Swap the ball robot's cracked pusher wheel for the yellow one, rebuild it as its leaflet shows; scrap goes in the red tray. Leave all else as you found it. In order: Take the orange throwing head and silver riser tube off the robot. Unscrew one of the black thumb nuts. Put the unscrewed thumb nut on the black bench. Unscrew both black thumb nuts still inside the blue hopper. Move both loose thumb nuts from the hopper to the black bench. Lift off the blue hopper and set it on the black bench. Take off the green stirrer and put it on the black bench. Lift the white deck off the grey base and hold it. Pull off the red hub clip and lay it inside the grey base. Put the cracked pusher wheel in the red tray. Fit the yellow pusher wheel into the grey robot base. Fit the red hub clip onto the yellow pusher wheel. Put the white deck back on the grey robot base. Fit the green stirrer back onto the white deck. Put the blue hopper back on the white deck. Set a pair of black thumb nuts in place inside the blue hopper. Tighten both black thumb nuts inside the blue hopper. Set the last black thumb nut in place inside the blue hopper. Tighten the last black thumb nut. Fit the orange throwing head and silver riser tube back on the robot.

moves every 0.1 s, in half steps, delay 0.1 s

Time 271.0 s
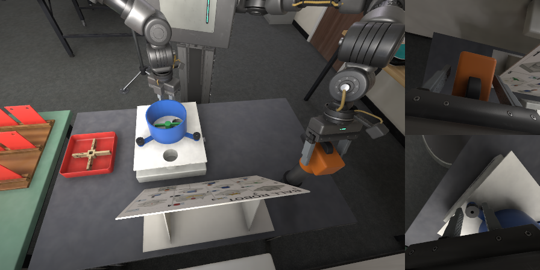C554 R471639385500600500589500454040e424529384 L589613310506591459401500486088e619536386

hold
hold
hold
R499498502500506500460
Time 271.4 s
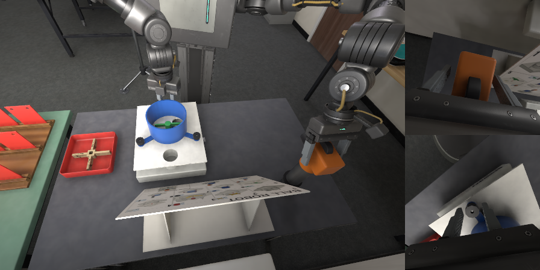C554 R471639385500600500597500478040e425528384 L589613310506591459401500486088e619536386

R499498502500518500500
R499498502500556500500
R500500500500594500500e491506497
R500500500500618500500
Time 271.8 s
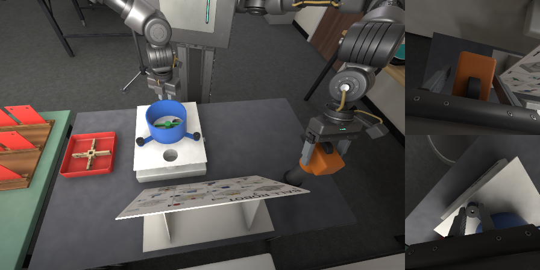C554 R471639385500600500594500465026e424529384 L589613310506591459401500486088e619536386

R500500500500622500500
R500500500500626500500
R500500500500624500500e489510496
R499500502500626500500
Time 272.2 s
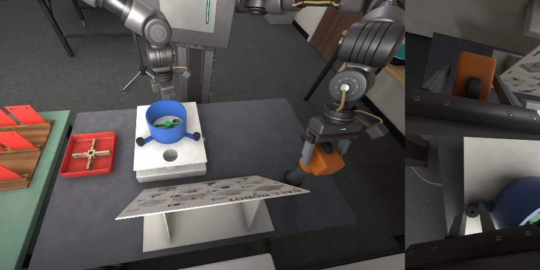C554 R471639385500600500532500405026e422531383 L589613310506591459401500486088e619536386

R499500502498626499500
R499500502498624499500
R499500502498624499500e495514496
R499500502500624500500
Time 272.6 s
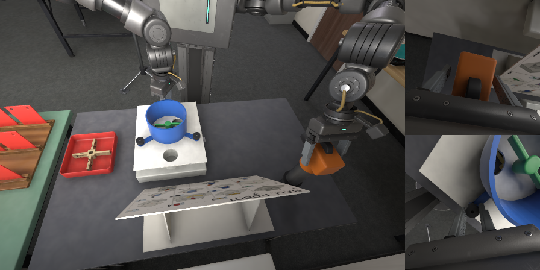C554 R471639385500600500452500412026e420534382 L589613310506591460401500486088e619536386

R499500502500620500500
R499500502500602500500e496508499
R499500502500584500500
R499500502500572500500
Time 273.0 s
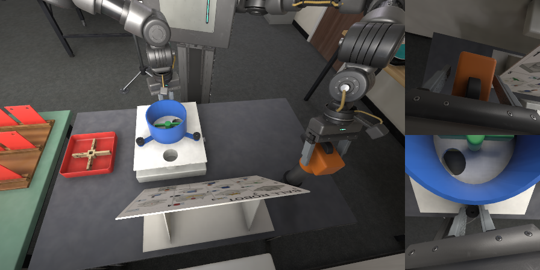C554 R471639385500600500406500466026e419537382 L589613310506591460401500486088e619536386

R499500502500570500500
R499500502500568500500
R499500502500568500500
R499500502500566500500
